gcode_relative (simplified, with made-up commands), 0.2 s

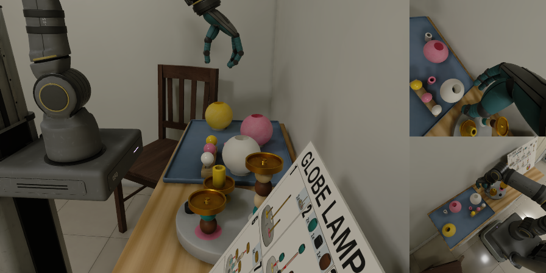R 425 84 305, -20 -4 -98, 96 17 -21, 42, tips 13 12 105, 18 67 105, 3 67 105. Base. Camera 479 -659 410, -12 92 -38, 99 12 -3

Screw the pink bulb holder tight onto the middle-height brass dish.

G91 G1 X4.9 Y21.6 Z-16.9 A0.4 B-0.6 C7.9 S42.5
